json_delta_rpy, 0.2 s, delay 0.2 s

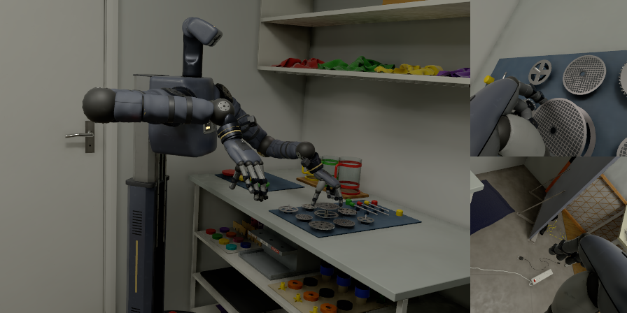R 399 -440 240, 0 0 -100, 87 -50 0, 96, tips 15 -12 123, 21 106 124, 4 106 125, -13 107 122, -28 104 102. L 549 178 58, -1 0 -100, -100 0 1, 62, tips 15 8 124, 15 -95 125, 6 -44 71, -10 -41 63, -21 -39 57. Base. Camera 725 -1649 565, -28 94 -19, 95 30 5

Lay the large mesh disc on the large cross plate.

{"left": {"position": {"x": 0.4, "y": -0.2, "z": -10.5}, "grip": 0.61}}
